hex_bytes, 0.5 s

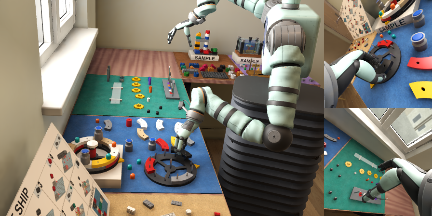R 112 372 1479, 0 100 0, -96 0 26, 81, tips 13 -10 103, 18 89 104, 3 90 105. L 118 634 992, -2 100 1, 49 0 87, 21, tips 13 -23 104, 17 -56 105, 3 -57 105. Base. Camera 1428, 3 43 90, 100 -8 0

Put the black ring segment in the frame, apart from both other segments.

8008008008008008000008008008008008008008008008007FA800838800800800EAC7E380980280080080080980D7F8800800800
